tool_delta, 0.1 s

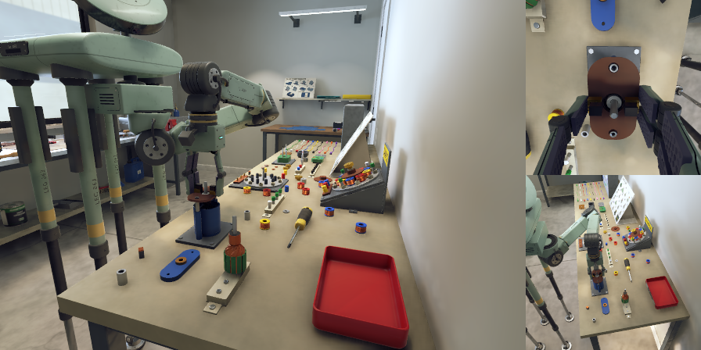R -133 209 652, 0 100 0, -95 0 31, 58. Base. Camera 331, 0 26 97, 100 -1 0

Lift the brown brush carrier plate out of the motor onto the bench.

R500499475500500500494 B500500500
